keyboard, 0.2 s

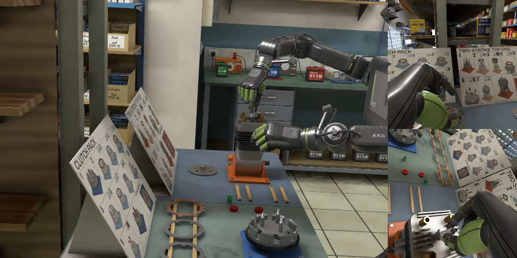R 224 364 1592, 0 100 1, -62 1 -79, 0, tips 14 35 124, 16 56 126, 6 44 68, -10 40 60, -21 40 55. L 209 395 1283, -46 63 63, 86 48 14, 15, tips 15 -26 124, 15 -68 125, 6 -43 74, -10 -40 66, -21 -39 60. Base. Camera 611, 1 27 96, 100 -5 0

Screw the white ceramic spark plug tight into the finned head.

R> a1 e19 x1 thumb 1 3 -1 index 1 -2 -2 middle 0 0 -2 ring 0 0 -2 little 0 1 -1
